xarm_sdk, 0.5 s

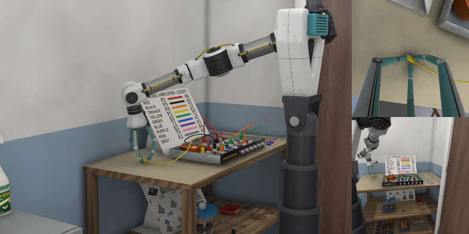R 683 -19 857, -4 -21 -98, -98 21 0, 23, tips 0 -18 200, 16 9 199, -16 9 200. Base. Camera -606 1649 1345, 55 -82 -15, -83 -56 0
arm.set_servo_cartesian([683.5, -19.3, 857.4, -180.0, -12.4, -102.2])
arm.set_gripper_position(113)
arm.move_thumb(0.0, -17.8, 199.6)
arm.move_index(15.8, 9.0, 199.1)
arm.move_middle(-15.5, 9.3, 199.9)
base.move(0.0, 0.0, 0.0)

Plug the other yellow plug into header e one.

arm.set_servo_cartesian([681.9, -24.9, 855.7, -180.1, -7.3, -102.2])
arm.move_thumb(0.0, -18.1, 199.5)
arm.move_index(15.3, 8.9, 199.0)
arm.move_middle(-15.4, 9.3, 199.9)
base.move(0.0, 0.3, 0.0)
